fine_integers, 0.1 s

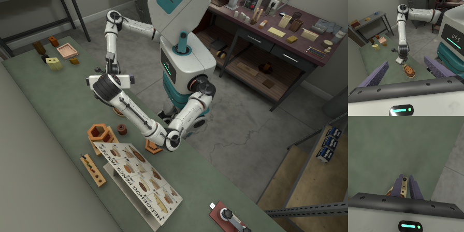R 485 -160 916, 23 -27 -94, -78 -63 -1, 23. L 435 79 1266, -11 -79 -60, -97 21 -10, 128. Base. Camera 445 646 1789, -27 -47 -84, -91 41 7
48498,-15965,91579,26645,-12736,4894,2279,43477,7903,126614,14364,-18626,8238,12800,0,0,0

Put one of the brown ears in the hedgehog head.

47701,-15698,93563,27422,-10808,5498,2679,43485,7878,126608,14368,-18629,8237,12800,-1,-4,-3
